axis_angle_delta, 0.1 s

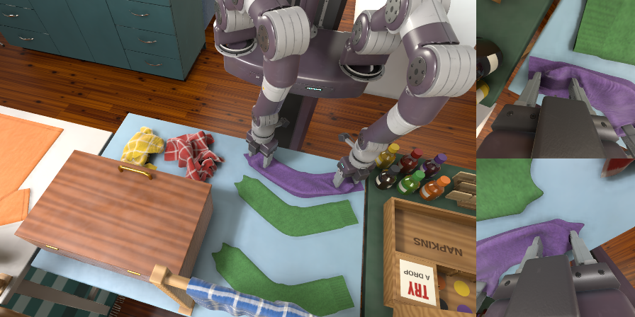R 262 -45 816, 0 1 -100, -49 -87 -1, 57. L 272 252 817, 1 0 -100, 47 -88 1, 58. Base. Camera 816 18 1657, -53 -13 -84, -26 96 1

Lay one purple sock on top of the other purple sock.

right position: -0.1 -0.1 0.5; rotation: -0.84 0.53 -0.15 0.3; gripper: 5.7
left position: 0.1 0.1 0.6; rotation: 0.39 0.83 -0.39 0.1; gripper: 5.8
